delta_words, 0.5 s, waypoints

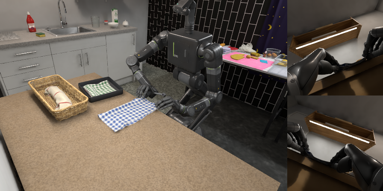R 13 587 1006, -39 16 -91, -12 -99 -12, 0, tips 14 38 125, 23 48 125, 4 49 126, -13 47 122, -28 49 109. L 101 586 910, -94 15 -31, 12 99 10, 0, tips 15 -40 126, 22 -52 126, 4 -51 127, -13 -47 121, -28 -49 109. Base. Camera 603, 2 50 87, 100 -4 0

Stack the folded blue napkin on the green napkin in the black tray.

R left 63 up 169 near 48 tipaway 25 tipright 23t503519493i497491496m501493496r500500500l500500500 L left 62 up 168 near 49 tipaway 21 tipright 27t502477492i498514494m501509496r500500500 B500500500
